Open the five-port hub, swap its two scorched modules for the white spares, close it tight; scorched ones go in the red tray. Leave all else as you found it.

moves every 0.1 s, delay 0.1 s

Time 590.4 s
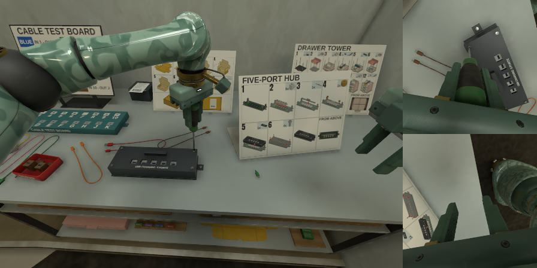C542 R583558298500600500495500400038e633529252 L495569341500600501423500437029e430523307

L499502499499556501500
L499502499499557501500
L499502499499557501500
L499503500499556500500
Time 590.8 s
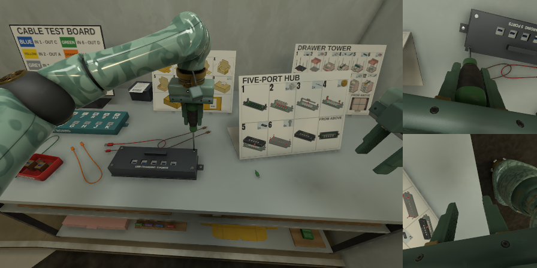C542 R583558298500600500495500400038e633529252 L494569341500600501401500517029e431531308

L499503500499557500500
L500503500499556500500e501509500
L500503500499556501500
L500503499499556501500
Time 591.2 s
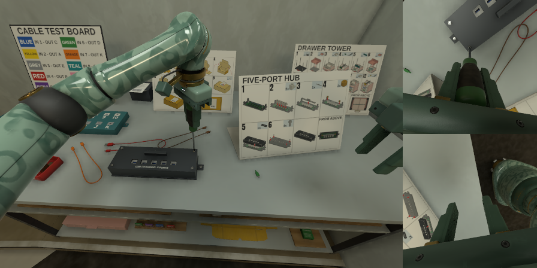C542 R583558298500600500495500400038e633529252 L494569341500600501449499586029e433537308

L500503500499557500500
L500503500498556500500
L500502499499553500500
L500497499499533499500
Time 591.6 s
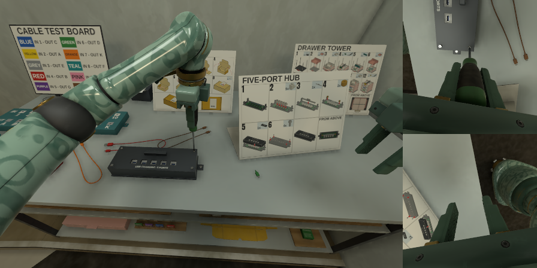C542 R583558298500600500495500400038e633529252 L494569341499600501531500595029e436542308

L500493499499507499500
L500493499500478499500
L499496499500456500500
L499499499500447500500
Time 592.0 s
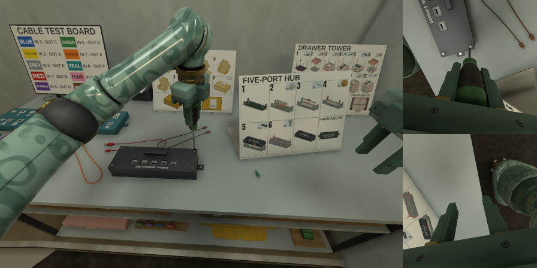C542 R583558298500600500495500400038e633529252 L494567341500600500543500590029e436542308

L499499498501445499500
L500499498501445499500
L500499499501445499500
L500499499500445500500
